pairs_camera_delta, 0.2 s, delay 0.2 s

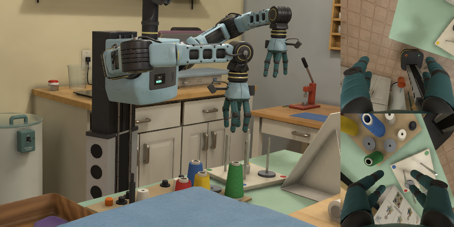R 198 36 1571, -2 98 18, -17 -18 97, 53, tips 19 -35 131, 19 35 131, -19 35 131, -19 -35 131. L 410 -159 2015, -4 98 19, -49 15 -86, 112, tips 19 66 131, 19 -66 131, -19 -66 131, -19 66 131. Base. Camera 524, 3 -98 -19

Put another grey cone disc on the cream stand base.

R: position x=-70 y=+70 z=-35 rotation rx=-0.1 ry=+6.6 rz=+1.9 grip=+1 thumb thumb_x=+0 thumb_y=+1 thumb_z=+0 index index_x=+0 index_y=+0 index_z=+0 middle middle_x=+0 middle_y=+0 middle_z=+0 ring ring_x=+0 ring_y=+0 ring_z=+0 | L: position x=-1 y=+0 z=+0 rotation rx=+0.0 ry=+0.1 rz=-0.1 | base forward=+0 left=+0 turn_left=+0.0
